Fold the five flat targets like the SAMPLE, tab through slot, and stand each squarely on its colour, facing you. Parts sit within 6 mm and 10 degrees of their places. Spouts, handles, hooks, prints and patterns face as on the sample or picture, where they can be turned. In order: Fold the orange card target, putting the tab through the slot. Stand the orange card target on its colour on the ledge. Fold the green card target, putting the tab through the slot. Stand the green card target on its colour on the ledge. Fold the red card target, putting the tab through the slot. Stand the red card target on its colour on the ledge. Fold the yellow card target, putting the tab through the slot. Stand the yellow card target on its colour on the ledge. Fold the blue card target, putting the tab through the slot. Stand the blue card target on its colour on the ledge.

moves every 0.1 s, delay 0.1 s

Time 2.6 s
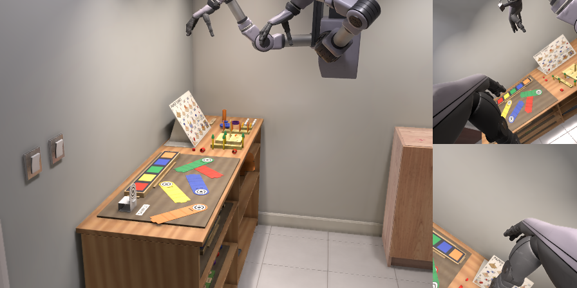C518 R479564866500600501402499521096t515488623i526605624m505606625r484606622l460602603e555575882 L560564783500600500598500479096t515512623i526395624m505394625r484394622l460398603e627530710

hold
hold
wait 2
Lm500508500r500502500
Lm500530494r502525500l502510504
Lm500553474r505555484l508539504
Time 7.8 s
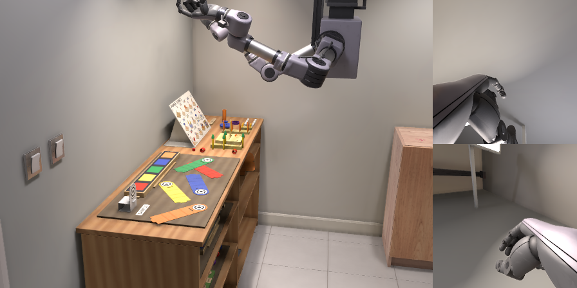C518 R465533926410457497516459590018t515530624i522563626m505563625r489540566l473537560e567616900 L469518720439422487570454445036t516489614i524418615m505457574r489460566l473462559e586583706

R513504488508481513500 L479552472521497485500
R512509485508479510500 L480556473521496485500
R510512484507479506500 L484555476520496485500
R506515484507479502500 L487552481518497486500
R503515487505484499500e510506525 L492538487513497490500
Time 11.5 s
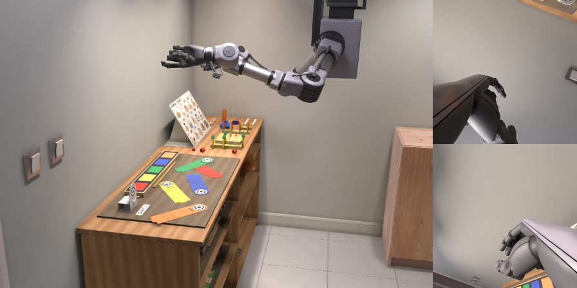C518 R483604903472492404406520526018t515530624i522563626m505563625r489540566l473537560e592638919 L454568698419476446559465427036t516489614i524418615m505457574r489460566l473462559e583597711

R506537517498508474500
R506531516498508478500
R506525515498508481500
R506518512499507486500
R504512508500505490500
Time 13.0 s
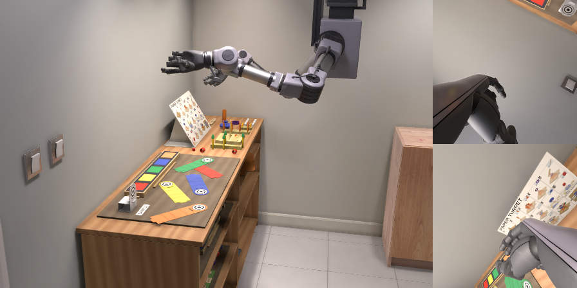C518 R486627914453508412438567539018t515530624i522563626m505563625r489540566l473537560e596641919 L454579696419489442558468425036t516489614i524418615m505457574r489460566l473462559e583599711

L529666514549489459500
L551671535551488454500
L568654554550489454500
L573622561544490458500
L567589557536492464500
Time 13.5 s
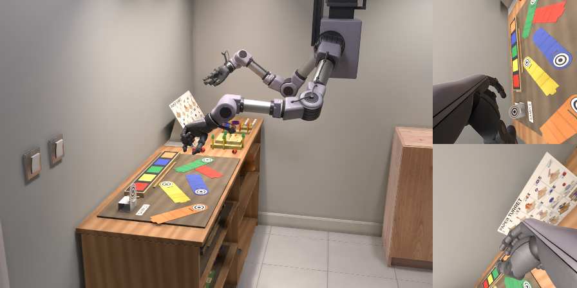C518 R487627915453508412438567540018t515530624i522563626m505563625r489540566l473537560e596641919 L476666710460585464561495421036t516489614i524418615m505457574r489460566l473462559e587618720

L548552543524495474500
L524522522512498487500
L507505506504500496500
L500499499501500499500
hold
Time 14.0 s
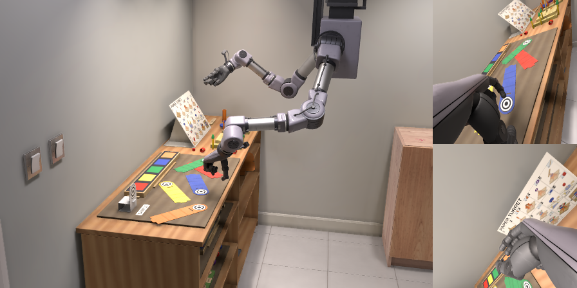C518 R487627914453508412438567539018t515530624i522563626m505563625r489540566l473537560e596641919 L499694730500600500566500425036t516489614i524418615m505457574r489460566l473462559e590627726

hold
hold
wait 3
B501503500
B505511500
B512523500
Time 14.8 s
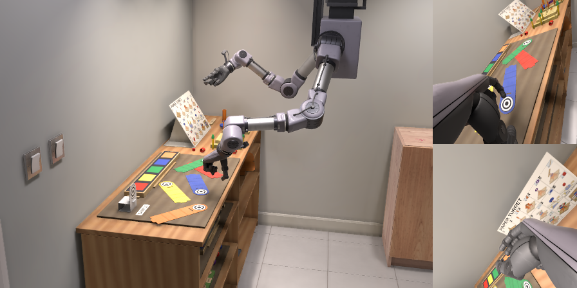C518 R486627914453508412438567540018t515530624i522563626m505563625r489540566l473537560e596641919 L499694730500600500566500425036t516489614i524418615m505457574r489460566l473462559e590627726

B518536500
B522545501
B525551501
B526552500
B526552500
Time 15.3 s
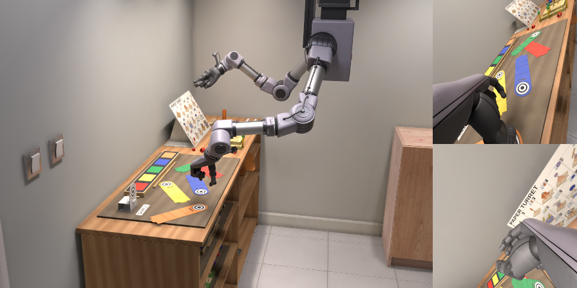C518 R472627896453508412437567539018t515530624i522563626m505563625r489540566l473537560e582641901 L485694712500600500567500425036t516489614i524418615m505457574r489460566l473462559e576627708

B523546500
B519538500
B514527500
B507514501
hold
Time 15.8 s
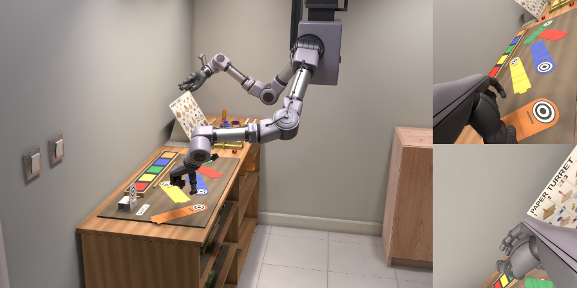C518 R456627876453508412437567539018t515530624i522563626m505563625r489540566l473537560e566641881 L468694691500600500567500425036t516489614i524418615m505457574r489460566l473462559e560627688

hold
hold
hold
hold
hold
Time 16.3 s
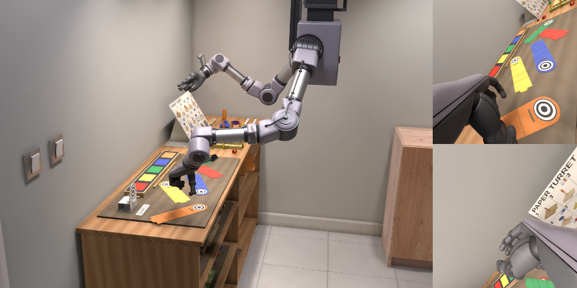C518 R455627875454508412437567539018t515530624i522563626m505563625r489540566l473537560e565641880 L468694691500600500567500425036t516489614i524418615m505457574r489460566l473462559e559627687

L500507500t500502502i500499502
L499515499t500504505i500496506
L499524501i500497505
L499528502
L501528503
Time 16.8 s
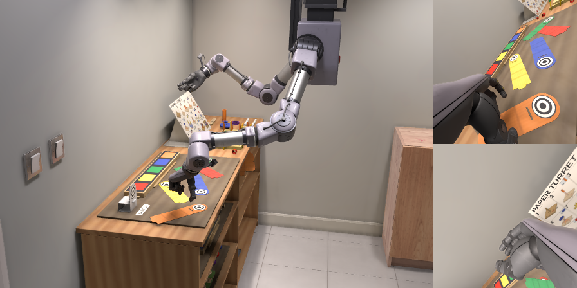C518 R455627875454508412437567539018t515530624i522563626m505563625r489540566l473537560e565641880 L468700691500600500567500425042t515492618i524414620m505457574r489460566l473462559e557629691

L501523503
L501517503
L500512502
L500507500
L500505500
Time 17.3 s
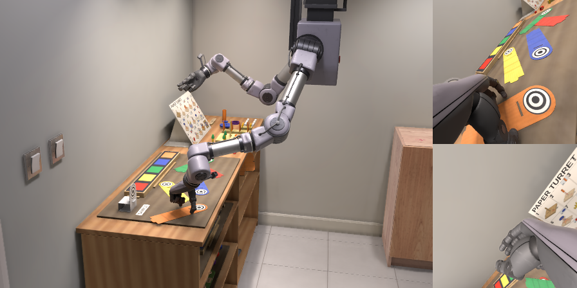C518 R455627875454508412437567539018t515530624i522563626m505563625r489540566l473537560e565641880 L468712692500600500567500425042t516493619i524415620m505457574r489460566l473462559e553633697

hold
hold
L501504501t499498498i500502498
L501506501t500495493i500505493
L501507501t500494493
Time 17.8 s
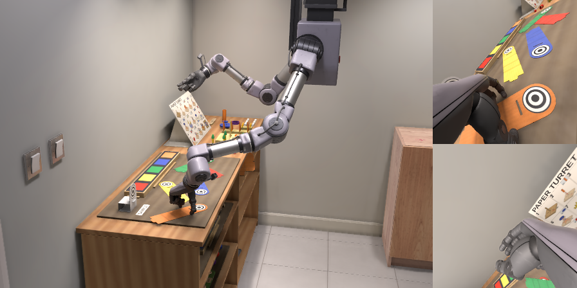C518 R455627875454508412437567539018t515530624i522563626m505563625r489540566l473537560e565641880 L468713692500600500567500425042t516493618i524415619m505457574r489460566l473462559e552633698

L501506501t500494493i500506493
L500503501t500496500i500503500r500500499
L500502501t500492501i499509501m500500497r500500497l500500498
Lt500487501i499515500
Lt500485499m500500497r500500497l500500497
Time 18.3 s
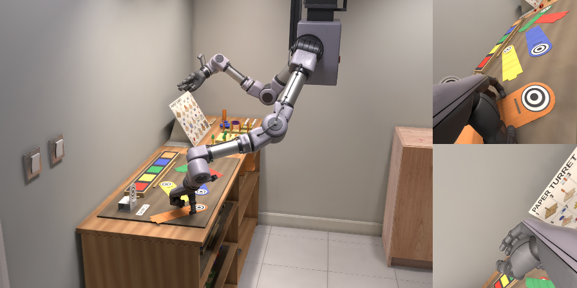C518 R455627875454508412437567539018t515530624i522563626m505563625r489540566l473537560e565641880 L468714692500600500567500425037t516489613i524419614m505456573r489460565l473462558e551633699

L501503499t501484497i499514496m500500497r500500497
L501500497m500500497r500500497l500500498
L500496495m500500497r500500497l500500498
L499488492499499501500
L498479493499499502500m500500497r500499497l500500498
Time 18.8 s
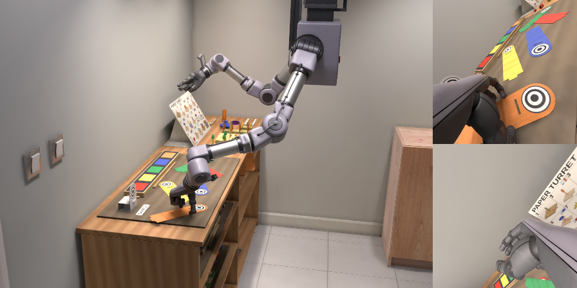C518 R455627875454508412437567539018t515530624i522563626m505563625r489540566l473537560e565641880 L468713691500600500567500426036t515489613i524419614m505456568r489460560l473462555e551633698

L498472503501501502500
L496468517502504502500m500500497r500499497l500499498
L496471536503508502500
L497480551504511502500i499515496m500499497r500499498l500499498
L497487559505512502500
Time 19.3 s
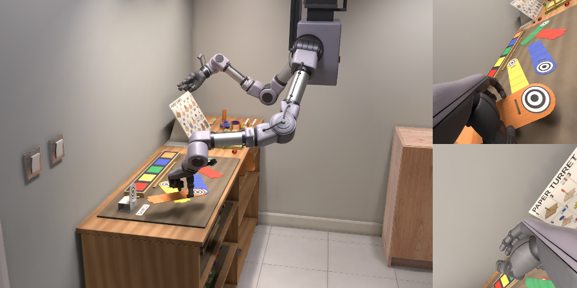C518 R455627875454508412437567539018t515530624i522563626m505563625r489540566l473537560e565641880 L466698701496600502561504421036t515489613i524419614m505456565r488459557l473462553e558631692

L497491560505512502500
L496492559504512503500r500499500l500499499
L495492559504512503500
L494491558504512503500
L493489560504512504500
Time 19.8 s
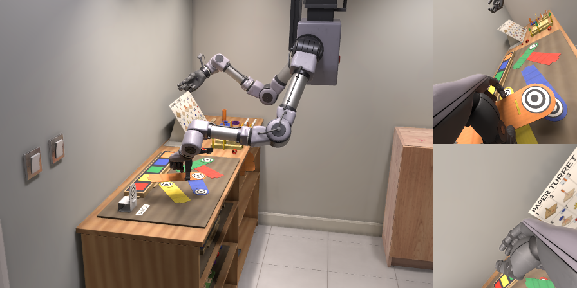C518 R455627875454508412437567539018t515530624i522563626m505563625r489540566l473537560e565641880 L464693733492599511541513410036t515489613i524419615m505455563r488457556l472460551e556640705

L494487559504511504500
L494485558503511505500
L494483557503511505500
R499501500 L495481557503511505500
R495505495499500496500 L496479556503511505500
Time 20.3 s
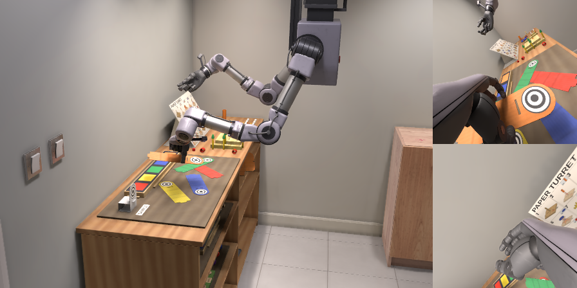C518 R455627875454508412437567539018t515530624i522563626m505563625r489540566l473537560e565641880 L460684766487597519519522404036t515489613i524419615m505455563r488457556l472460551e549646726

R489510490498500492500 L496478555502511505500
R484514483498500488500 L497475553502511506500
R481518475498500485500 L499473554503511506500
R480519463498499482500 L500472551502511506500
R480519454499498481500 L502470550502511506500
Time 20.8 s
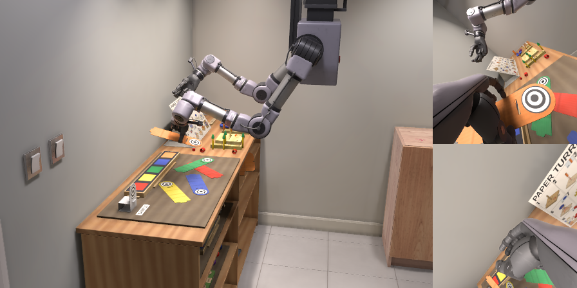C518 R448635866456514411453580536018t515530624i522563626m505563625r489540566l473537560e556637872 L459671797481594527496527404036t515489613i524419615m505455563r488457556l472460551e543645750

R484515455500498484500 L503471545502510505500t503485497l500499500
R489512460500498488500 L504475537501509504500
R492508468501498492500 L504481529501507504500
R494505477501499496500 L502486520501505503500
R497503487500499498500 L502492512
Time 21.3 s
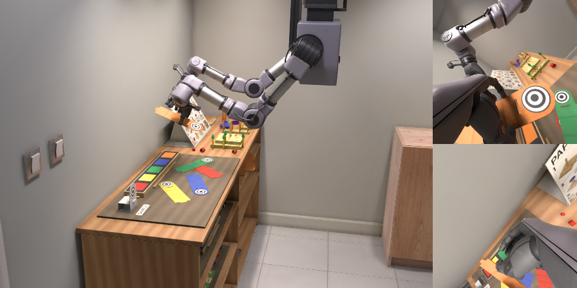C518 R441642844464523410471589534018t515530624i522563626m505563625r489540566l473537560e544627856 L460657818478592532477527407037t515489613i524419615m505455563r488457556l472459551e539640769

R498502493 L501496506501501500500
L500498503
L500499500500500500500
L500500500
hold
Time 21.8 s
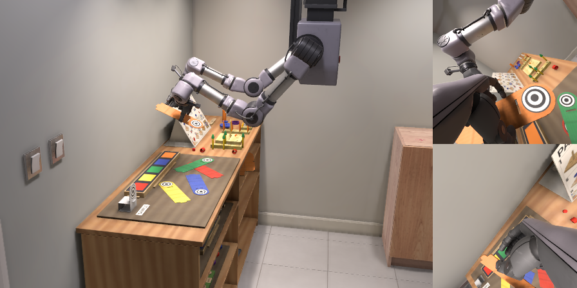C518 R440642841465524409472590534018t515530624i522563626m505563625r489540566l473537560e543626853 L461655820478592533476528407037t516489613i524419615m505455563r488457556l472459551e538638772

hold
hold
hold
L500501501
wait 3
R498503492500502500500t500503500i500495500m500496500
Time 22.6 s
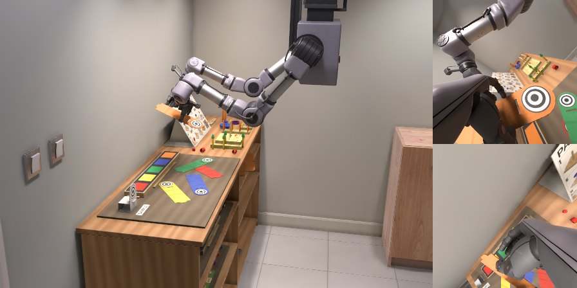C518 R440642842465524409472590534018t515530624i522563626m505563625r489540566l473537560e543626853 L461656820478592533476528407037t516489613i524419615m505455563r488457556l472459551e538638772

R496505484500503500500t500505500i499494500m500495500
R495505482i499493500m500495500
R495504487t500504500i499493499m500495500
R497502493t500504500i499493499m500495500 L500499500
Rt500504500m500494500
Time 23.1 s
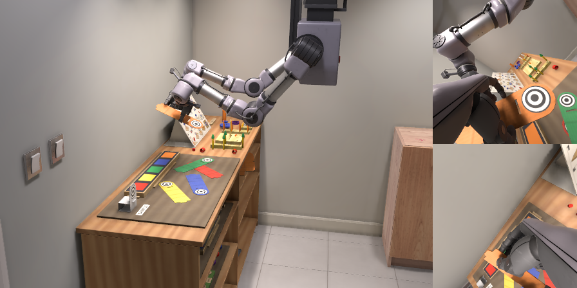C518 R438645835463524410473590535005t515536624i521555625m505557626r489540566l473537560e543625849 L461656820478592533476528407037t516489613i524419615m505455563r488457556l472459551e538638772

R500500500t500504500m500495500
Rt500501500i500499500m500499500
Rt501513495i499494497m500495496r500500499l500501498 Lt502488498i499512497
Rt503524489i499487494m500490493r500500497l500500497 L500499500t501496499i500504499
Rt504532484i499483492m500486491 L501497499t500500501i500500501
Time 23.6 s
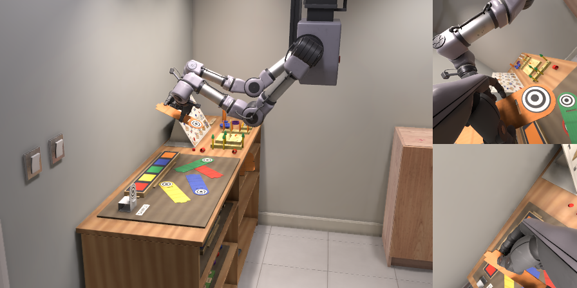C518 R438645835463524410473590535000t515539624i521552625m505552625r489540565l473538559e543625848 L461656820478592533476528407037t515489613i524419615m505455563r488457556l472459551e538638772

Rt504530485r500500497l500500498 L502494498t500501501i500499501
Ri499483492m500486492r500500497l500500498 L502492496t500502502i500499502
Rl500500498 L503488495t500504504i500497504m500501503r500501502l500501502
Rr500500497l500500498 L503486495t500505506i500496506m500500506r500502506l500501504
L502490497m500500506r500503507l500501504
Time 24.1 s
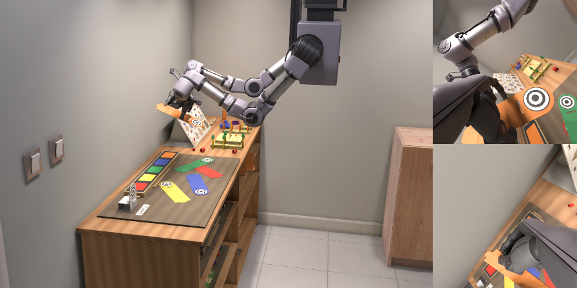C518 R438645835463524410473590535000t515541624i521551625m505551624r489540561l473537555e543625848 L462651818477592533476528407040t515492616i524416618m505456564r488458557l472460552e538638771

Ri499483492r500501497l500501498 Li500498503m500500506r500502506l500501505
Lt500500501m500500505r500501505l500501504
Lm500501505l500501504
R500501500499500500500t505529485m500487493r500501499l500501498 L501500499t500498498i500502498l500501503
R502503503495502500500 L507500494504498501500t500494492i500506493
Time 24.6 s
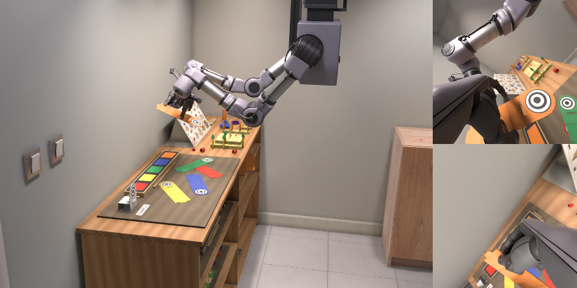C518 R438645835463523410473590535000t515540624i521551625m505551624r488541557l473538553e543625848 L462649818478592533476528407044t515494621i524413622m505457573r489460566l473462558e538638771

R506505506490504500500 L515500488508496503500t500491488i499509488
R510508508485505500500i499482491r500501499l500501499 L521500483512495504500t500489490i499510490
R510509510482505500500 L523497481515494504500t500489494i499509494
R510510510481506499500 L523494482516493504500t500489498i499510498
R510510510481506499500 L522492485517494505500t500490500i499510500
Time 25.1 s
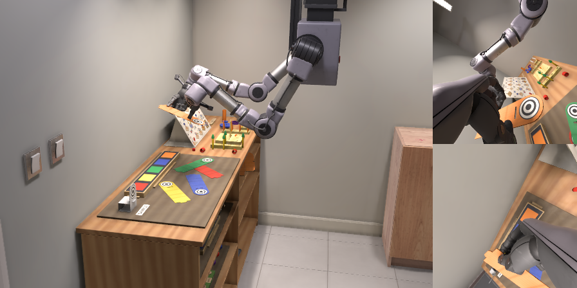C518 R442647838455501410475596514000t515541623i521551625m505551625r488543556l472540551e548632854 L471648811468582548482544412023t515480608i523427610m505457574r489460566l473462560e550648760

R511510510480506500500 L520491489517494505500t500499500i500501500
R511510510480506500500 L518491493517494505500t500498499i500502498m500500498r500500499l500500498
R511511511481506499500 L515492498518495505500t500504500i500502500m500499500r500500501l500501500
R510510510481506500500 L513494501518495505500t500499500i500504500
R510509509481507500500 L512496504517495505500t500498501i500504501m500500501r500500501l500500501
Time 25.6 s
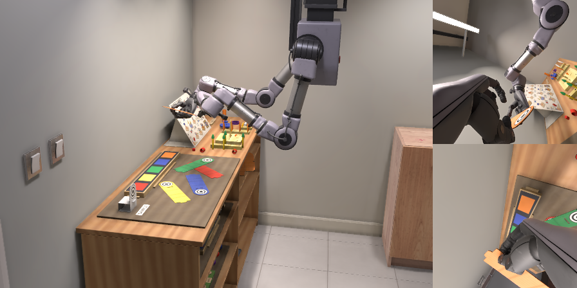C518 R447652844445471422477595481000t515541623i521551625m505551624r488543556l472540551e559641862 L481642807455560566485568428015t516475608i523434609m505456573r489460566l473463559e569655743

R510510509481507499500 L511497507517496505500t500496500
R509509508483505500500 L509499507516497504500t500496500
R507507507485504500500 L507501507514497504500t500500499
R506506505489504500500 L505502506510498503500t501497498i500505498m500500499r500500498l500500499
R505504504492503500500 L504501504507498502500t500501500i500501500m500500501r500500499l500500499
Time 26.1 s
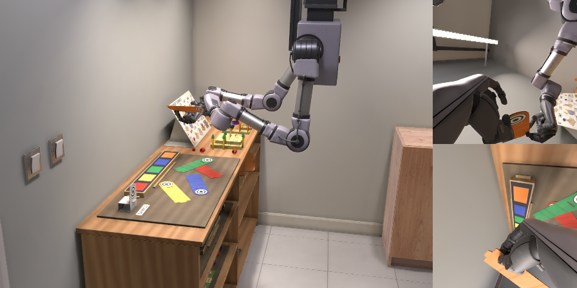C518 R451655849437449441474585455000t515541623i521551625m505551624r488543556l472540551e568646867 L486640811446535577483584449010t516472608i522437609m505457574r489460566l473462560e581656740

R503502502495501500500 L502500502505499501500m500500501l500500499
R501501501497500500500 Lt499499501i500498501r500500501l500500501
R500500500499500500500 L500500500l500500501
Lt500498500m500500499
hold
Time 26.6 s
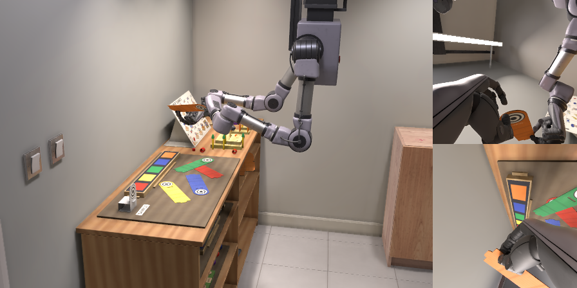C518 R452656850436445446473582449000t515541623i521551625m505551624r488543556l472540551e570647868 L486640812445530578483587454008t515470608i522438609m505457575r489460566l473462560e583656741

hold
L494502505t500499500i500501500
L489504510501501501500t500496500i500505500
L490503511
L494503509500501500500t500496500i500505500
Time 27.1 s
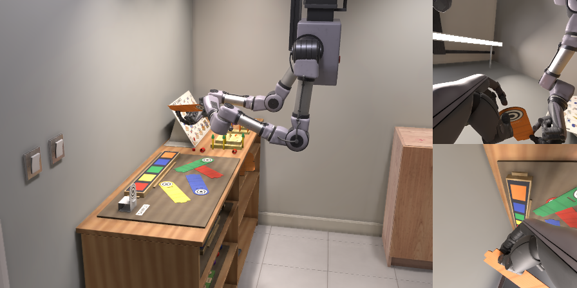C518 R452656850436445446473582449000t515541623i521551625m505551624r488543556l472540551e570647868 L483641815445529579482587455004t515468608i522441609m505457574r489460566l473462560e581656743

Lt500497500i500505500
Lt500497500i500505500
L500500500t500497500i500505500
Lt500497500i500504500
Lt500496500
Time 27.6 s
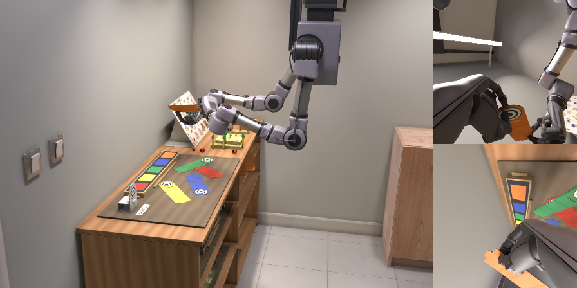C518 R452656850436445446473582449000t515541623i521551625m505551624r488543556l472540551e570647868 L482642817446529579481587455000t515463608i521448610m505457574r489460566l473462560e579656746

R499501500502502502500t505529485i498481490m500488493 L499502500t500500499i500501500
R499501500504504504500 L499503500500499500500t501494496i499507495m500500499r500500498l500500498
R499501500506505506500 L499504499499498500500t502487492i499513490m500500497r500500497
R499502500507507508500 L499505500499498500500t503482489i499516486m500500497l500500497
R498502500509508510500 L499507500500498500500i499515488m500500497r500500497
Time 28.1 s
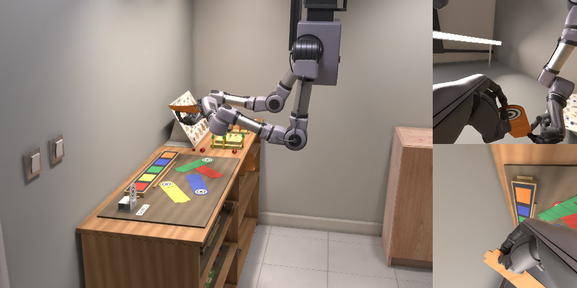C518 R452656850437444446464583457000t515540623i521551625m505551624r488543556l472540551e571647866 L482643817445530578482587454000t515462607i521450609m505457572r489460564l473462558e579656746

R498502500510509512500 L500508499500497500500t504482490i499517488m500500497r500500497l500500498
R499502500512511513500 L500508499499496500500m500500497l500500498
R500502497514512515500 L500509499499495500500i499517487m500500497r500500497l500500498
R502502491517511517500 L501511498499492500500m500500497l500500498
R503502485519511518500 L503513497499489499500m500500497r500499497l500499498
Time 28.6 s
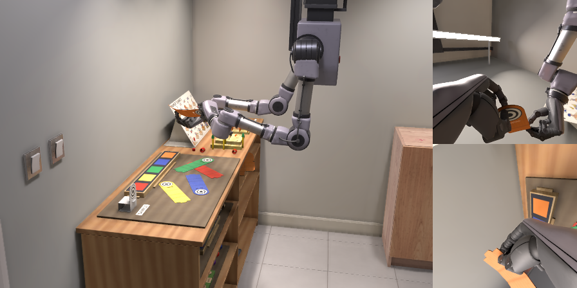C518 R451657849441441444437577485000t515541623i521551625m505551624r488543556l472540551e575650861 L482648816439531573486586452000t515462608i521450609m505456567r489460560l473462555e582657747

R505499482520510519500 L504510496501488498500
R505495484521510519500 L502505496503489497500m500500497r500499498l500499498
R504491488521511519500 L500501497504492496500
R503489491520512519500 L498500497504494495500
R503490493520513519500 L496499497505496494500m500499499r500499499l500499499
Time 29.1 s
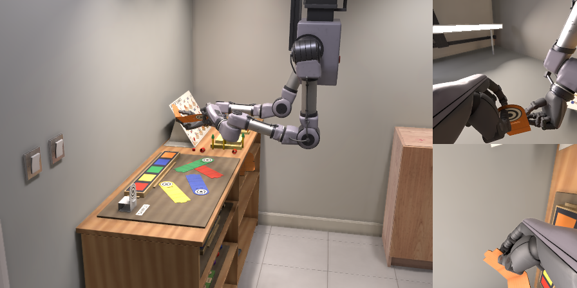C518 R454655842449446433416547526000t515541623i521551625m505551624r488543556l472540551e578651854 L482652813428532562500589454000t515462608i521450609m505456563r488459557l473461552e593656752

R502491494521513518500 L494498497505497493500
R501492495522513517500m500489494 L492498498505498492500
R499492495524513517500 L489498498505498491500
R497494495524512516500 L487499498506499489500
R496495496524511514500 L486499498506500488500
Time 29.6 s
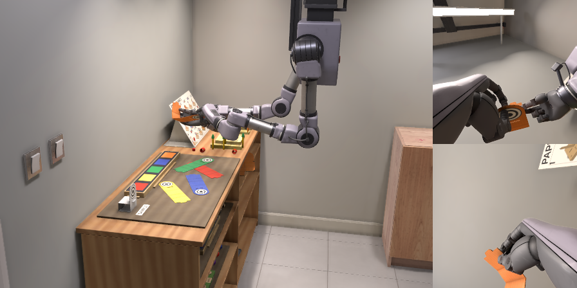C518 R454651838448458426418502557000t516541623i521552625m505551624r488543556l472540551e578651855 L478651812430537562516591463000t515462608i521451609m505456563r488458556l472460551e593656755

R496496496526511513500 L485500497506500485500
R496497495527510511500 L484500497506501484500
R498499495528509510500i498479490m500491495 L486501498506502483500
R500501494529508511500 L488501498506503482500
R504502494528507511500 L492502498505503482500
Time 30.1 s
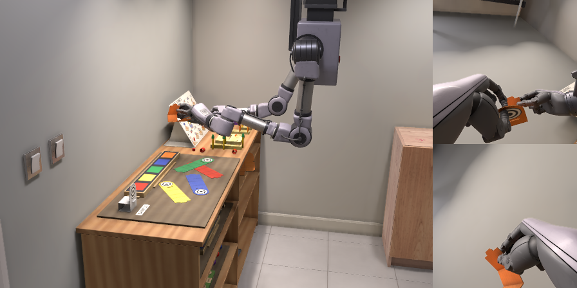C518 R452650835440484422434454560000t516540624i521552625m505550624r488543556l472540551e574649857 L470651811445547569541587473000t515462608i521451609m505456563r488458556l472460551e586656757

R507503494528505511500 L494502498503503483500
R509504494529504512500 L495502498502504483500
R509505495527502513500 L496502499501505483500
R509506495527501513500 L495501500499506482500
R508507495527500513500 L494502501498507482500
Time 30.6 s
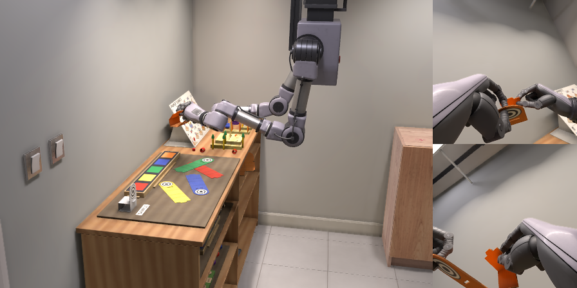C518 R456654832434510426454416530000t516540624i521552625m505550624r488543556l472540551e575650858 L468653810468558575565571473000t515462608i521450609m505456563r488458556l472460551e578656757

R508508496528498513500 L492502501496508482500
R508509496527497513500 L491502502494508481500
R506509496524497512500 L491502503492507483500
R506509496520496510500 L492503503492507485500
R505507496515496507500 L494503503493506488500
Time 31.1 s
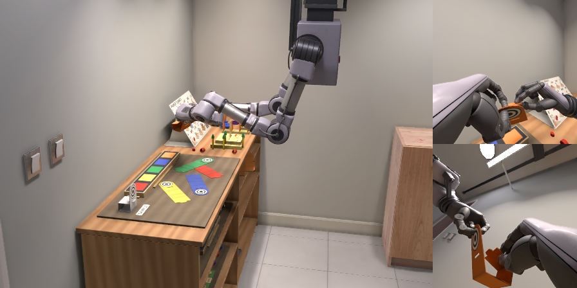C518 R460659830431528433476404484000t516540624i521552625m505550624r488543556l472540551e575650861 L465655811500570571580542458000t515462608i521450609m505455563r488458556l472460551e563653758

R504505497511496505500i498479489m500492496 L496502503494504491500
R502504498507497504500 L498501502496503494500
R501502499504499502500 L499501501498502497500
hold
L500500501
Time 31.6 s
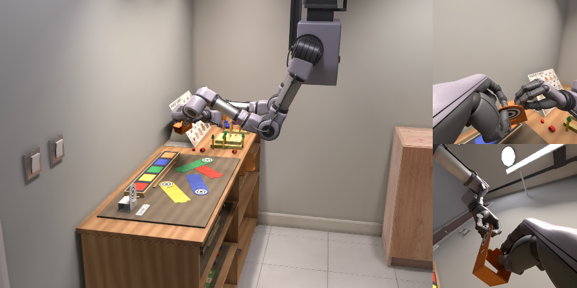C518 R462661829432533435485406468000t516540624i521552625m505550624r488543556l472540551e574649861 L464656812514574565582529450000t515462608i521450609m505455563r488458556l472460551e554650759

hold
hold
R500501499501499501500 L500500500499501499500
R501502499502499502500 L500500500498501498500
R502501498505498504500 L499499501497502497500
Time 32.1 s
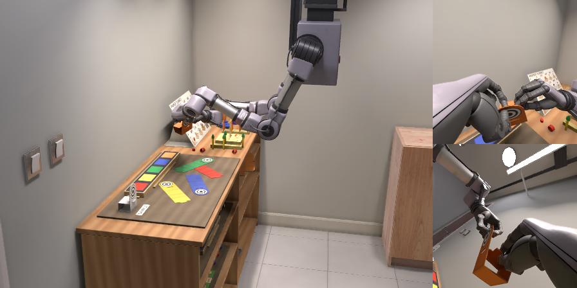C518 R462662829432533435486407467000t516540624i521552625m505550624r488543556l472540551e574649861 L464656812515575565582527449000t515462608i521450609m505455563r488458556l472460551e553649760

R504500496507497506500 L498499502495502496500
R503500496507497506500 L498499502495502497500
R502501497505497504500 L499499502497502497500
R502502498503498503500 L499500501498501498500
R501502499503499502500 L499500501498501499500
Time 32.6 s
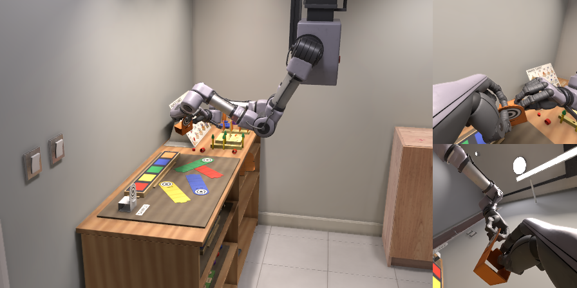C518 R464662827432533435496409458000t516540624i521552625m505550624r488543556l472540551e573648861 L463656813521578559582519445000t515462608i521450609m505456563r488458556l472460551e549647762

R502503500503499502500t503529485i498478488 L500500501498501499500
R502503499502499502500 L500499501498501498500
R503502497 L500500500499501499500
R505501494500500499500
R506501493501499500500 L500500500
